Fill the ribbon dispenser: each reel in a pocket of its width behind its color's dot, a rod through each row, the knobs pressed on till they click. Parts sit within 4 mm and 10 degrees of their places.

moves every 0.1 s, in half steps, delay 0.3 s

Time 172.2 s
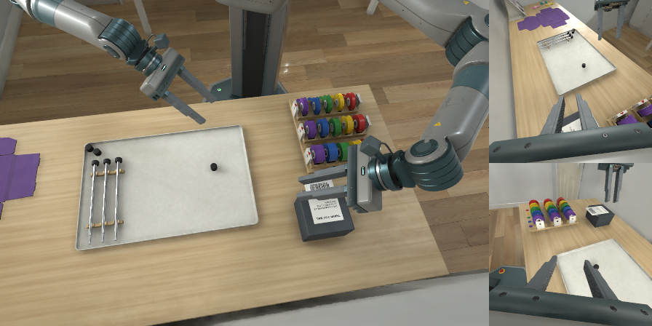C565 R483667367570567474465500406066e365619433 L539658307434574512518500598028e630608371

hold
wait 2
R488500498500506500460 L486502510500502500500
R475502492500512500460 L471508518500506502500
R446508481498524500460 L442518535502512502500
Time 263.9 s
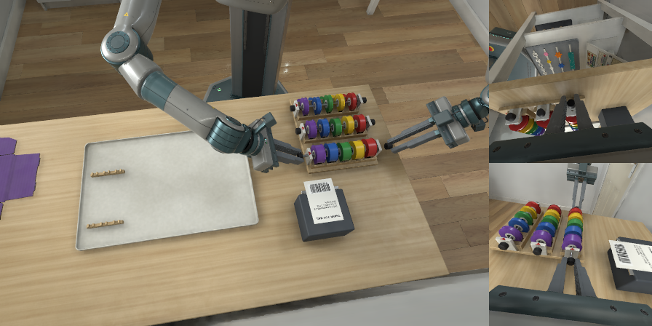C565 R548688343576564511514500401018e433638392 L617690353433574491513500401019e673610438

R515496505
hold
R507498505
hold
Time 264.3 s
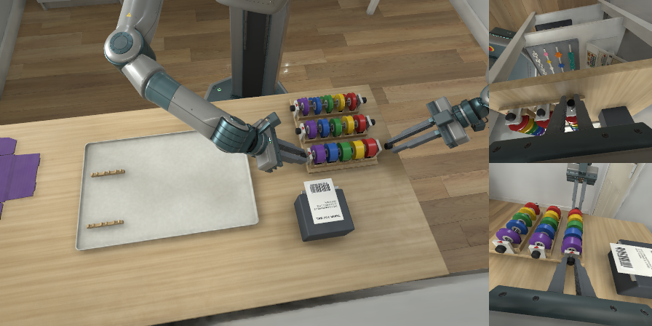C565 R551688343576564511514500401018e435638392 L617690353433574491513500401019e673610438

hold
hold
L498496502
L493494503
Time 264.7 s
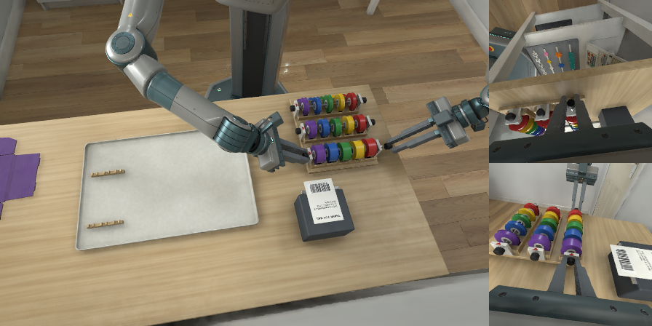C565 R551688343576564511514500401018e435638392 L616689352433574491513500401019e673610438

L488492502500498500500
L486494502
L484496501
L484498499
L484498499
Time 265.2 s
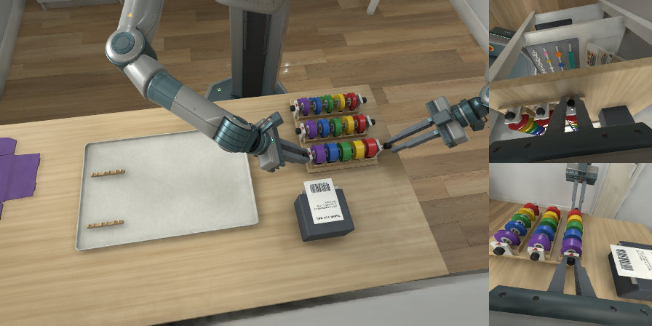C565 R551688343576564511514500401018e435638392 L615689352434574491514500401019e673610438

L484498501
L484496501
L484496501
L486496500
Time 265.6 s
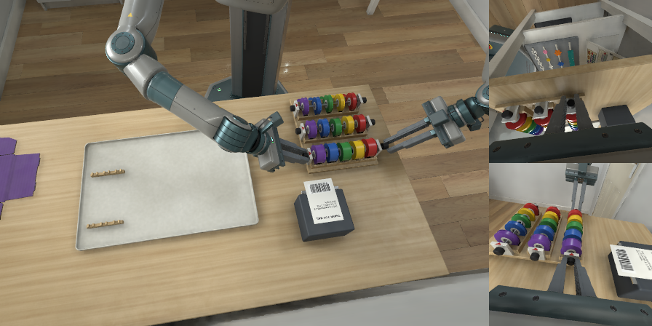C565 R551688343576564511514500401018e435638392 L613689352434574491514500401019e673610438

L488498500
L490498500
hold
hold
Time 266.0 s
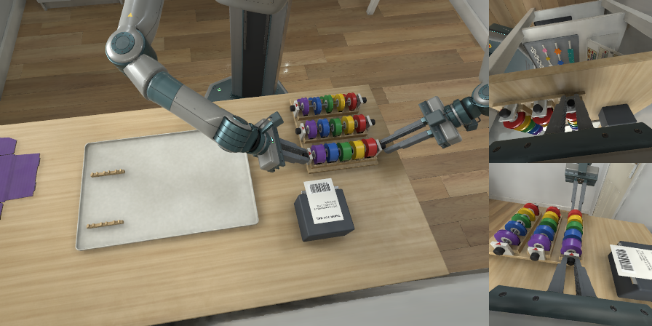C565 R551688343576564511514500401018e435638392 L611689352434574491514500401019e673610437

R500498502 L500498502
hold
hold
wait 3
R497498504500500500514 L497498504500502500515
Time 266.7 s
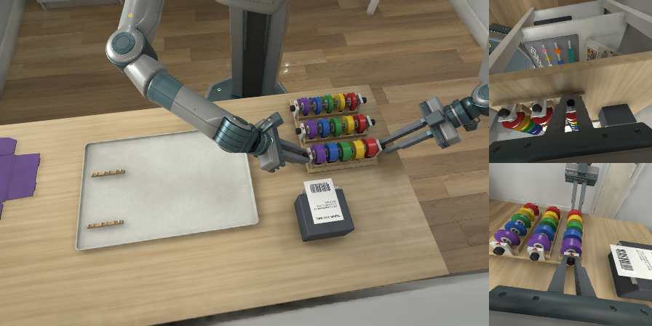C565 R551688343576564511514500401018e435638392 L611689352434574490514500401019e673610437

L497498504500502500513
hold
hold
L500496502
R500496502
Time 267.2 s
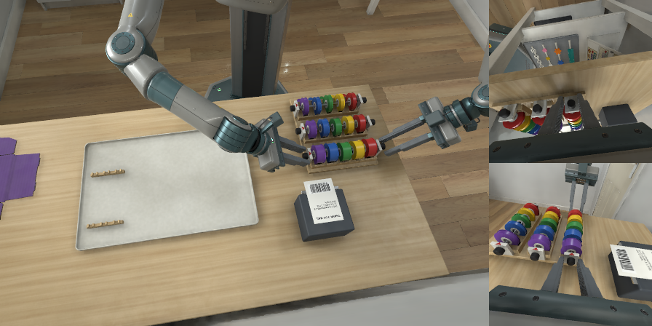C565 R551688343576564511514500401032e435638392 L611689352433574491514500401032e673610437

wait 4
R495492503 L502492502
R491486503 L506484503
R484468501 L514466504
R478448500500500500540 L519448507498500500540
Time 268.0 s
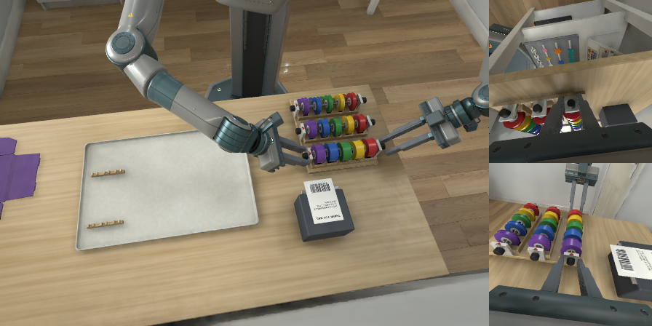C565 R551688343576564511514500401032e435638392 L611689352433574491514500401032e673610437

R471422503500500500540 L526424512500500500540
R464404510500500500540 L532404517500500500540
R450390518500500500521 L540390531500500500522
R442388531 L546386544e507496554
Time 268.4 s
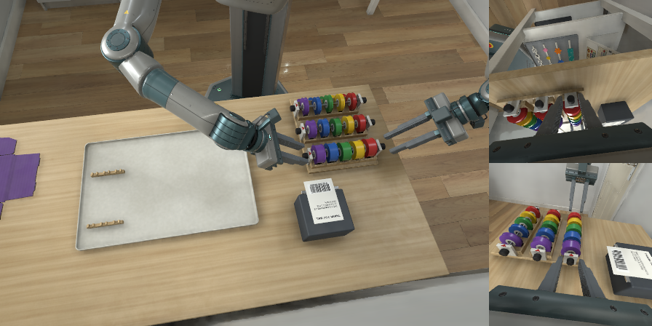C565 R549681343576564511514500401069e432634391 L614682352433574491514500401068e674609440

R435392538 L550392555
R437404540 L548404556
R446426534 L541426547
R461448526 L529448533
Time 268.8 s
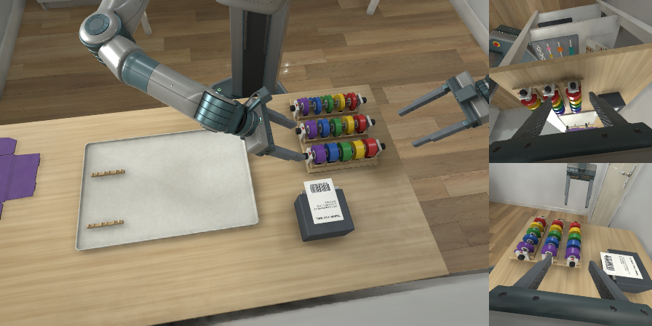C565 R542667346576564510514500401090e425627392 L620667357434574490514500401090e675608446

R477470517 L517470521
hold
hold
hold
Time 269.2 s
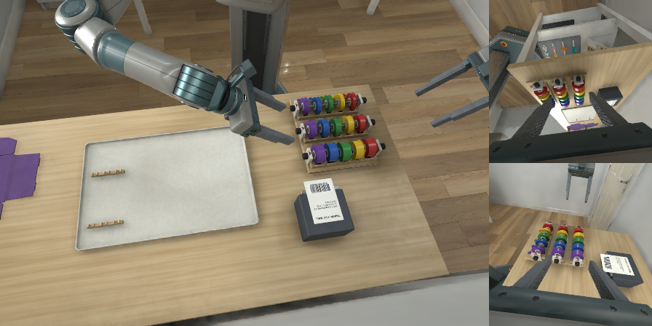C565 R533655350576564510514500401090e415620394 L626656364434574490514500401090e675607455

hold
hold
hold
hold
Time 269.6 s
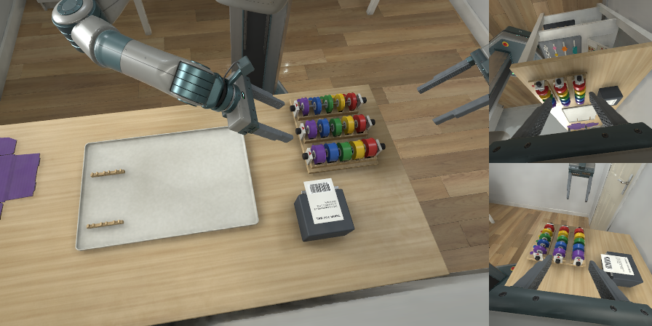C565 R533654351576564511514500401090e413619395 L627655364433574491514500401090e675607456

hold
hold
hold
hold
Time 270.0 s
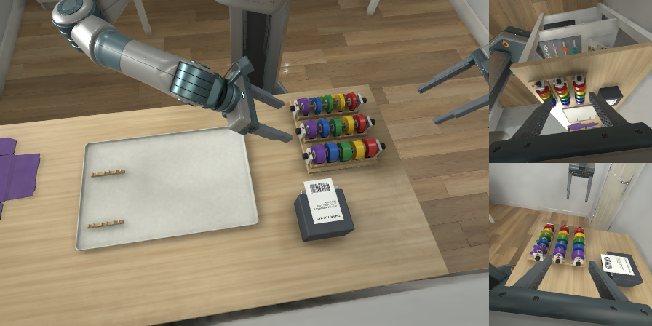C565 R533654351576564511514500401090e413619395 L627655364433574491514500401090e675607456

hold
hold
hold
hold
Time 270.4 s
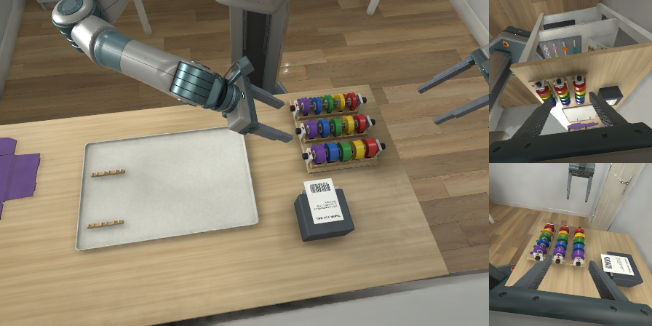C565 R533654351576564511514500401090e413619395 L627655364433574491514500401090e675607456

done
